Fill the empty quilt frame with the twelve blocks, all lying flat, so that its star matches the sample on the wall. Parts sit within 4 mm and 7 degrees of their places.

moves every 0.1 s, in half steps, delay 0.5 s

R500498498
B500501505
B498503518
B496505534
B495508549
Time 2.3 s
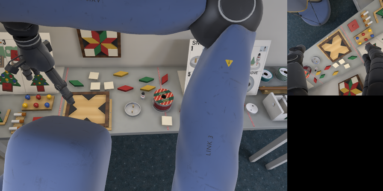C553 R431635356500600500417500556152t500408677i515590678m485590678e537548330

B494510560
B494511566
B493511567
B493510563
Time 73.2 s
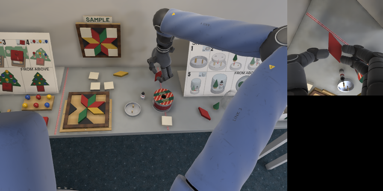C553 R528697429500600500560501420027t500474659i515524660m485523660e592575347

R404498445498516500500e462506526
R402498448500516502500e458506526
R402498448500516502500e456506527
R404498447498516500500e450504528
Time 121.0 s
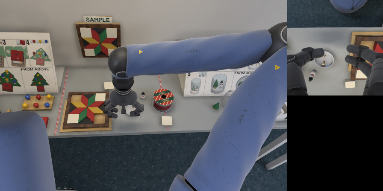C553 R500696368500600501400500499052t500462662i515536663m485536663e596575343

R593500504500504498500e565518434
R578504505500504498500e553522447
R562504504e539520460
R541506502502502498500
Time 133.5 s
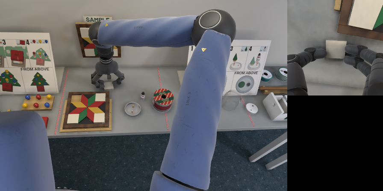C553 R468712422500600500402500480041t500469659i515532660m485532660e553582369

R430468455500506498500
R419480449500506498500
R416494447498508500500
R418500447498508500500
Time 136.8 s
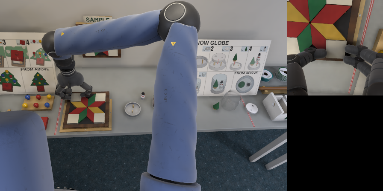C553 R431708398500600501400500492041t500469659i515532660m485532660e528581372

hold
R500482498
R501466496t500497503i500505506m500505506
R502450491t500493511i500509515m500508515
R505438485t500481517i500518516m500518516e511464482
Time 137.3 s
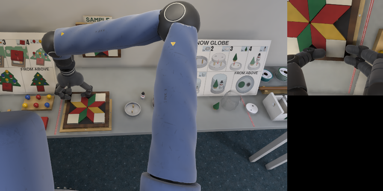C553 R430708398500600501400500492046t500465659i515534660m485534660e528581372

R513426475t500477513i500515509m500516509e521452473
R523420463t500482506i500515504m500516504e533450469
R531420449498502498500e542454467
R535424440e548456466
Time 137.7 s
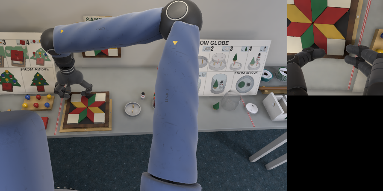C553 R431700397500600501400500492060t500460667i515542671m485542671e530578371

R539434437e551462468
R537444440e549468470
R532458445e542476474
R526468454
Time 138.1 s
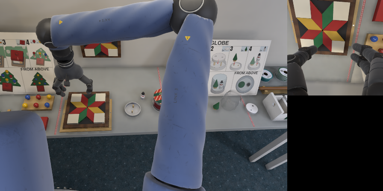C553 R436685390500600501400500492098t500438677i515558678m485559678e537567364

R519478464
R513484475
R506492487
R499496494
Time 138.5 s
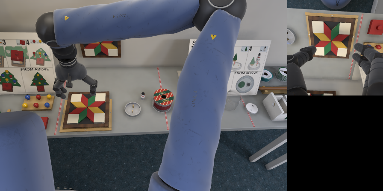C553 R444673377499600501400500492100t500438677i515560678m485560678e547559357

hold
hold
hold
hold
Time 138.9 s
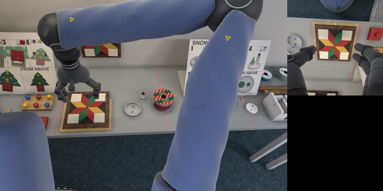C553 R447670372500600501400500492100t500438677i515560678m485560678e551557354

hold
hold
hold
hold
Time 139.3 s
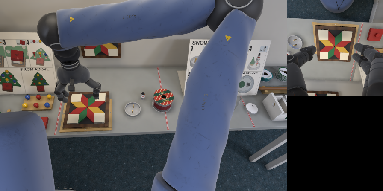C553 R447670371500600500400500492100t500438677i515560678m485560678e551557354

hold
hold
hold
hold
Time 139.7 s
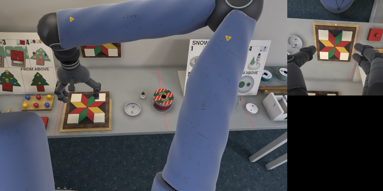C553 R447670371500600500400500492100t500438677i515560678m485560678e551557354

hold
hold
hold
hold
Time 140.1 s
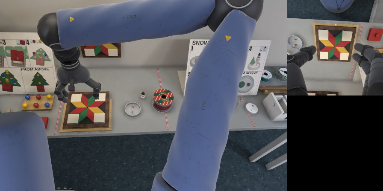C553 R447670371500600500400500492100t500438677i515560678m485560678e551557354

done
